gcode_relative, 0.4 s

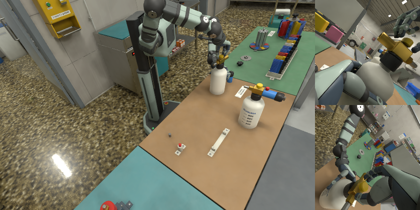R 478 -143 257, 0 0 -100, 50 87 0, 40, tips 13 13 104, 20 65 105, 6 65 105, -8 33 55. L 482 -139 127, -12 -99 0, -99 12 1, 81, tips 13 14 102, 17 -87 104, 3 -87 106, -10 -87 102. Base. Camera 560 -1065 760, -38 62 -68, 91 39 -15

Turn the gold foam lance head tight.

T1 G91 G1 X0.1 Y0.6 Z0.2 A0.2 B-0.2 C43.6 S39.6
T2 G91 G1 X0.0 Y0.0 Z0.0 A0.0 B0.0 C0.0 S72.7
